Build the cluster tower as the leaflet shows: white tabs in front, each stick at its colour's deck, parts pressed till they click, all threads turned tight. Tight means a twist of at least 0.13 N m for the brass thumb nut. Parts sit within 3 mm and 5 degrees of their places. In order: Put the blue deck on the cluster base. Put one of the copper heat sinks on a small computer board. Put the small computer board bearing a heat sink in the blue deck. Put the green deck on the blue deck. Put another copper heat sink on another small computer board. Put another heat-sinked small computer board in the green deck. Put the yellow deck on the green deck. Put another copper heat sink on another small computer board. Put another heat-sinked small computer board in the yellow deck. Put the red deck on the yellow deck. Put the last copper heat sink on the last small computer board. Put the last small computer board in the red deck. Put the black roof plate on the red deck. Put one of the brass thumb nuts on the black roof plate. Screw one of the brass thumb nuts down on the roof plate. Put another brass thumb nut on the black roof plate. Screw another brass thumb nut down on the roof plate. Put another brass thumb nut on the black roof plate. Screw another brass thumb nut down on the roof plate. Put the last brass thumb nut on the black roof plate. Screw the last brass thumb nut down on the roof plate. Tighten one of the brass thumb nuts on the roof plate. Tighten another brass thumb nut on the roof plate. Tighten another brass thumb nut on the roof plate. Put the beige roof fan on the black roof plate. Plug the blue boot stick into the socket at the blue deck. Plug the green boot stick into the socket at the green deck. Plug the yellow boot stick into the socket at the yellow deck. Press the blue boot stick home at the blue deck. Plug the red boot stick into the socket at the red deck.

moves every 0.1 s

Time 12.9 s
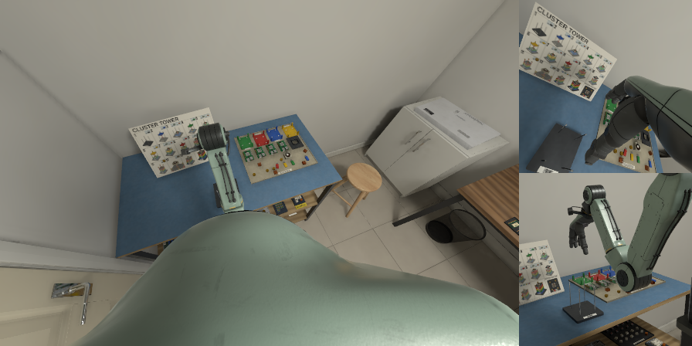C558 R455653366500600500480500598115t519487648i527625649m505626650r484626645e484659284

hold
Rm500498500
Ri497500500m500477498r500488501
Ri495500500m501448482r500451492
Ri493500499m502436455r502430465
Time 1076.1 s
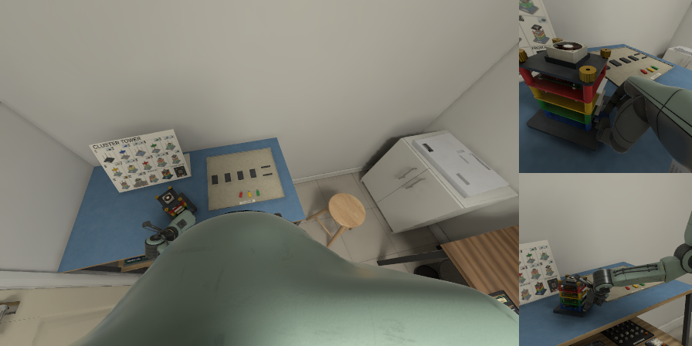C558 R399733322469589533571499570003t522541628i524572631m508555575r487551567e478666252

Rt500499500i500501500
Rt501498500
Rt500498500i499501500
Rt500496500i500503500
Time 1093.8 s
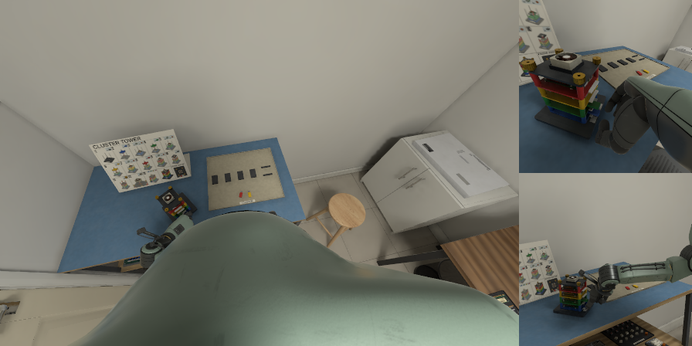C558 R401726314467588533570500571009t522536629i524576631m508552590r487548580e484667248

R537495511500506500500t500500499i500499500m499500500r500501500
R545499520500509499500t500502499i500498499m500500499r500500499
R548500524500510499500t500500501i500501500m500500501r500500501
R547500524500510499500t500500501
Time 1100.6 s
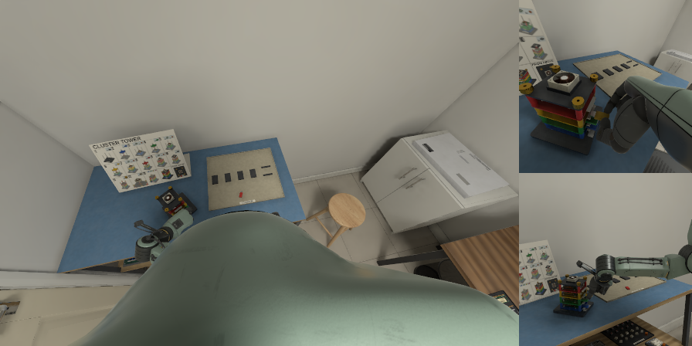C558 R403718318470589534573498568003t522540628i524571631m508554575r487552568e482666249

Rt501505498i501494497
Rt501505498
hold
hold
hold
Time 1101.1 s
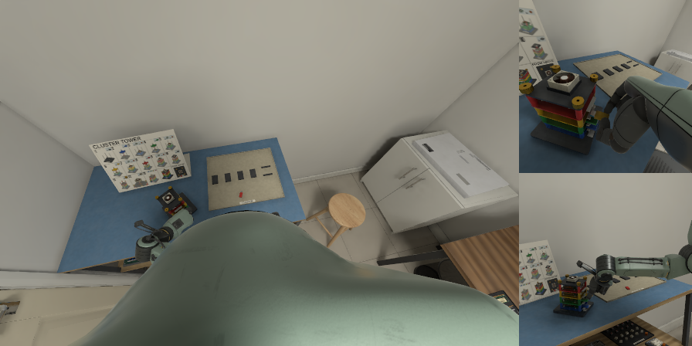C558 R403718318470589534573498568004t522540629i524571631m508554575r487552568e482666249

hold
R497500504499500501500
R495499507499499502500
R494499507
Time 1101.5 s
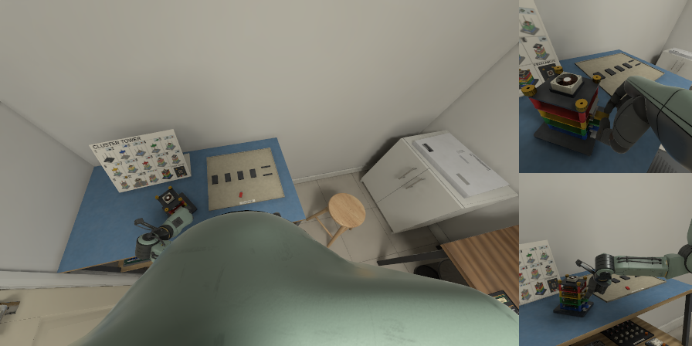C558 R401718320469589533573500569004t522540629i524571631m508554575r487552568e481666250

R495500505
R496500504
R497499503
hold
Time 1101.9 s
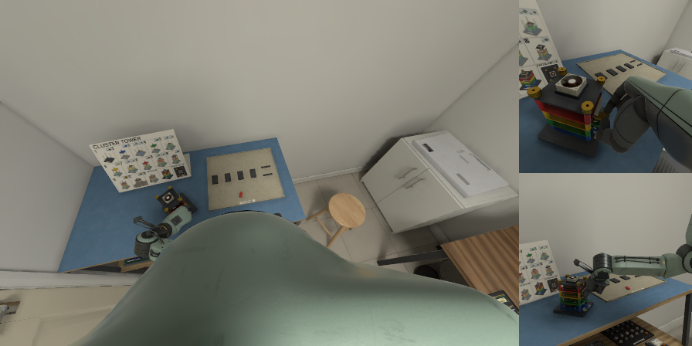C558 R399717322468589533572500569004t522540629i524571631m508554575r487552568e479666251

Rt501506498
Rt501507497i501493496
Rt502508497i502491496
Rt502510496i502490495
Rt502511495i502489494
Rt502512495i502488494
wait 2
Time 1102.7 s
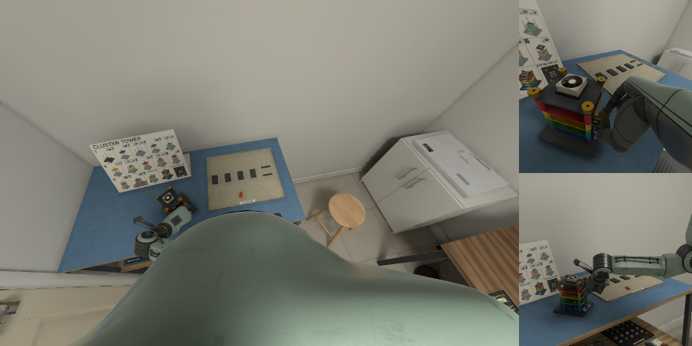C558 R399717322468589533572500569003t522540629i524571631m508554575r487552568e479666251

R498501501
R498501502t502509496i502491495
R498500502t501503499i501497499
R498500502t500499500i500501500
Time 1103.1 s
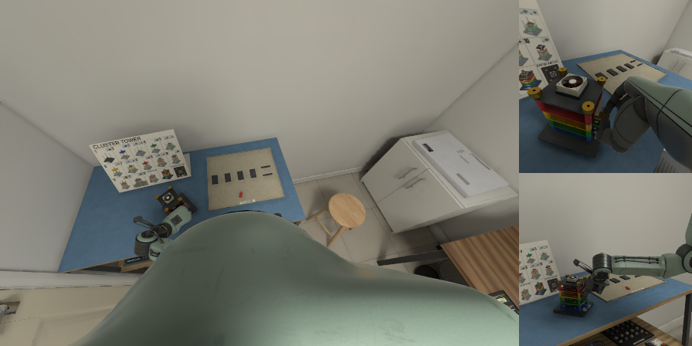C558 R399718322468589533572500569004t522540628i524571631m508554575r487552568e479666251

hold
Rt500499500
Rt500498500i499501500
Rt500496500i499503500
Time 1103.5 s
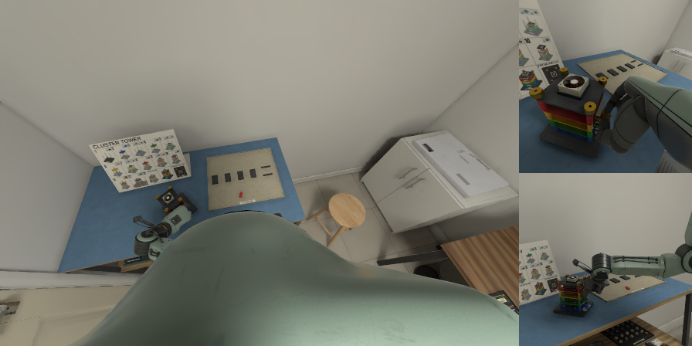C558 R399718322468589533572500569007t522538628i524573631m508554575r487552568e479666251

Ri499504499
Rm500499502r500499502
Rt500501500m500499507r500498506
R501500499r500499506
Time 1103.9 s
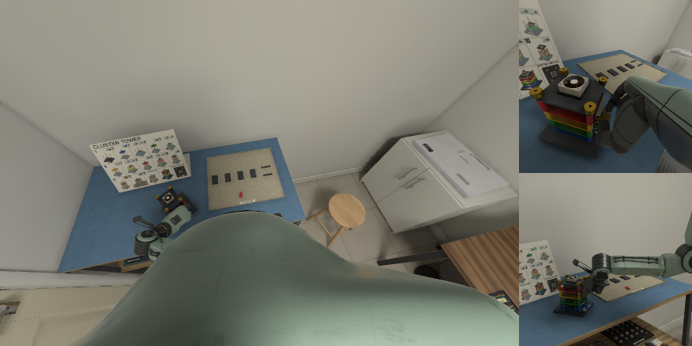C558 R399718322468589533572500569010t522536629i523577631m508553580r487551572e479666251

R505500492m500500507r500499507
R509501485500499500500m500500507r500499506
R504504483500497501500m500499506r500498505
R496504485501495501500m500500503
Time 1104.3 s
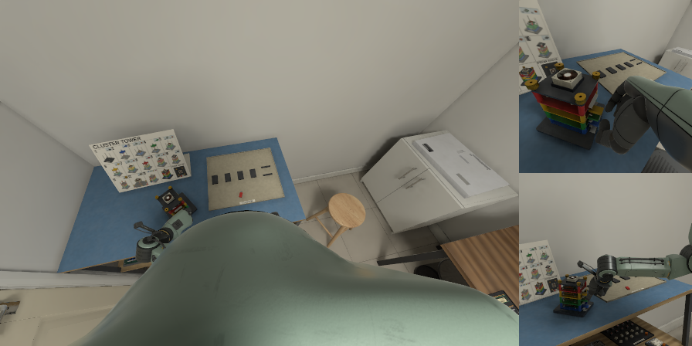C558 R400719316467589532570500571009t522537628i523577631m508552588r487549579e482667249

R493503493i500499500m500500502
R493501501
R494500504
R496499504
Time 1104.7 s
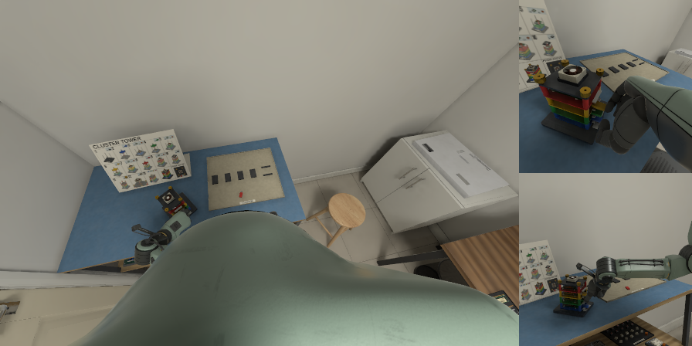C558 R398719316466589532569500572008t522537628i524576630m508553589r487548579e482666249

R495498504
R494499505500499501500
R495500505i500501500
Ri500501501
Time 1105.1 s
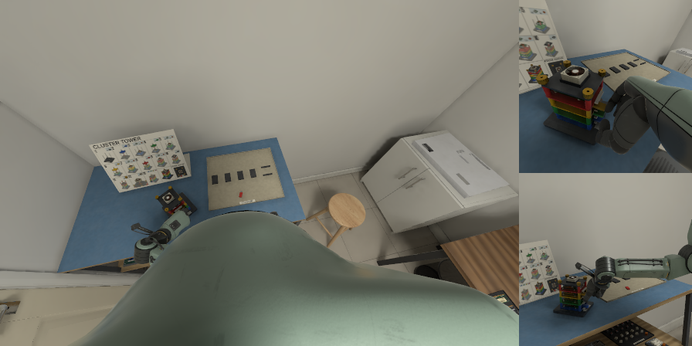C558 R397719317466588532569500573008t522537628i524575630m508553589r487548579e481666250

Ri500502501
hold
R498499502i500502501
R503499497
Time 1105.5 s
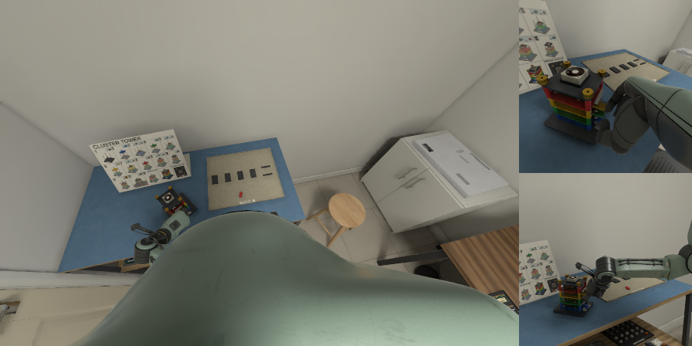C558 R397719316465588532569500573008t522537628i524576630m508553589r487548579e481666250

R509500493
R509500493
Ri500499500
hold
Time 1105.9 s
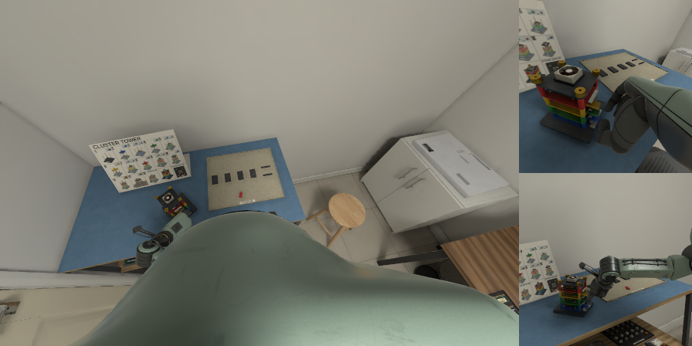C558 R400719314465588532568500573009t522537628i524577631m508553589r487548579e484667248

hold
hold
hold
R500500500
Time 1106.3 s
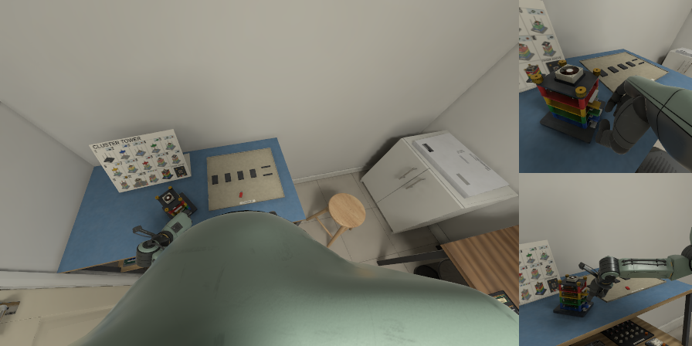C558 R400719314465588532568500573009t522537628i524576631m508553589r487548579e484667248

hold
R500500500
hold
hold
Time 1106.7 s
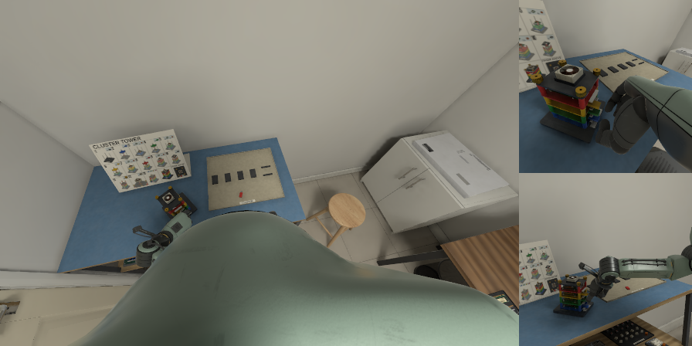C558 R400719314465588532568500573009t522537628i524576631m508553589r487548579e484667248

R497500503
R495501505
R494500505
R495500504
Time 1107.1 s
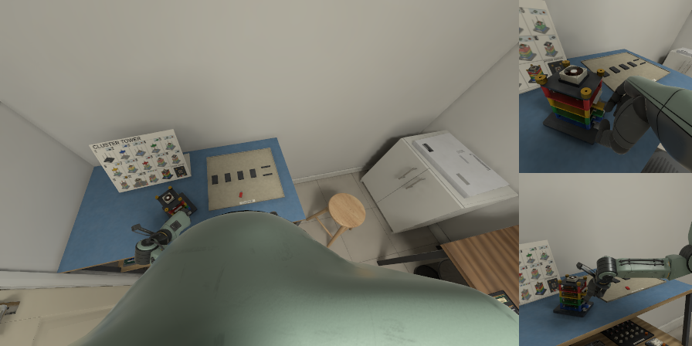C558 R398719316465588532568500573009t522537628i524576631m508553589r487548579e482666249

R496500504
R497499503
hold
hold
